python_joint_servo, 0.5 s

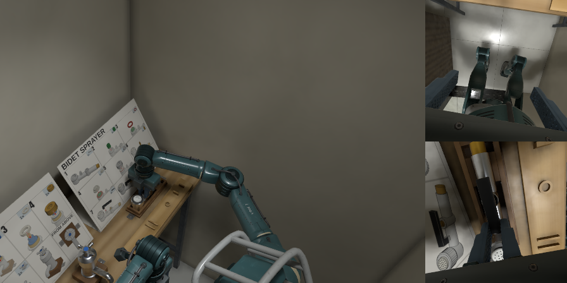R joints 99 34 -93 61 95 -95 110, 591 -271 896, 0 0 -100, -99 -11 0, 15. L joints 135 29 -87 111 136 -97 86, 280 67 1080, 0 0 -100, 0 -100 0, 110. Torso joints 262. Base. Camera 12 428 2116, 31 -64 -71, -82 -55 14
right.servo_j([1.720, 0.596, -1.624, 1.058, 1.665, -1.658, 1.928])
right.gripper.move(0.015)
left.servo_j([2.357, 0.506, -1.524, 1.942, 2.374, -1.696, 1.506])
left.gripper.move(0.110)
torso.move(0.262)
base.move(0.000, 0.000, 0.000)

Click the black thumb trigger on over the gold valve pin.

right.servo_j([1.723, 0.594, -1.623, 1.059, 1.665, -1.665, 1.929])
right.gripper.move(0.050)
